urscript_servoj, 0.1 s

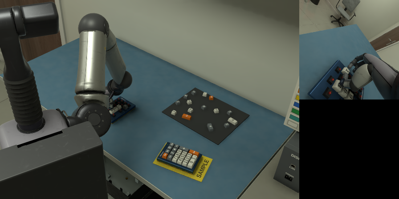R joints 137 18 -35 117 -81 41 33, 413 -333 828, 0 0 -100, 94 33 0, 10, tips 15 23 90, 15 53 92, 6 36 58, -8 34 51. Torso joints 723. Base. Camera -682 65 1787, 68 -38 -62, -48 -88 1
servoj([2.3890, 0.3204, -0.6062, 2.0439, -1.4145, 0.7205, 0.5795])
rq_move(225)
set_thumb([0.015, 0.023, 0.090])
set_index([0.015, 0.053, 0.092])
set_middle([0.006, 0.036, 0.058])
set_ring([-0.008, 0.034, 0.051])
set_torso([0.723])
set_base([0.000, 0.000, 0.0000])

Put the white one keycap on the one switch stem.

servoj([2.4036, 0.3124, -0.6182, 2.0424, -1.4376, 0.7253, 0.6054])
rq_move(223)
set_thumb([0.015, 0.024, 0.090])
set_index([0.015, 0.054, 0.091])
set_middle([0.006, 0.036, 0.060])
set_ring([-0.008, 0.034, 0.053])
set_base([0.000, 0.000, 0.0001])
